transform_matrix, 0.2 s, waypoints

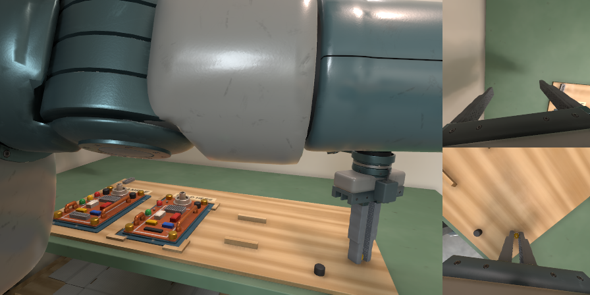R 403 -536 21, 0 0 -100, 51 -86 0, 14. L 804 275 112, 0 0 -100, 8 -100 0, 128. Base. Camera -135 -332 328, 97 13 -20, 14 -99 3
right matrix: 0.860 0.511 -0.001 0.403 0.511 -0.860 0.000 -0.536 -0.001 -0.001 -1.000 0.021; gripper: 0.014
left matrix: 0.996 0.084 0.003 0.804 0.084 -0.996 0.001 0.275 0.003 -0.001 -1.000 0.112; gripper: 0.128
base: 0.000 0.000 0.000

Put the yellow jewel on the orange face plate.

right matrix: 0.866 0.499 -0.002 0.405 0.499 -0.866 0.002 -0.529 -0.001 -0.003 -1.000 0.054; gripper: 0.000
left matrix: 0.996 0.084 0.002 0.804 0.084 -0.996 0.000 0.275 0.002 0.000 -1.000 0.112
